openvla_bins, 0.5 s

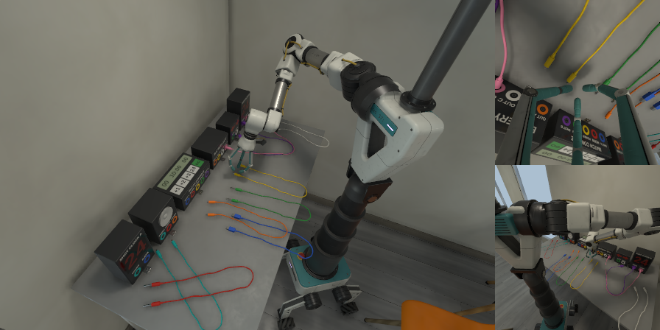R -48 18 1298, -28 71 64, -19 61 -77, 24, tips 0 -18 200, 16 9 200, -16 9 199. Base. Camera 1029, 4 -68 -73

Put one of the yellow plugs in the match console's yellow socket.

137 146 153 147 157 104 35 128 128 128 128 128 128 128 128 128 128 128 128
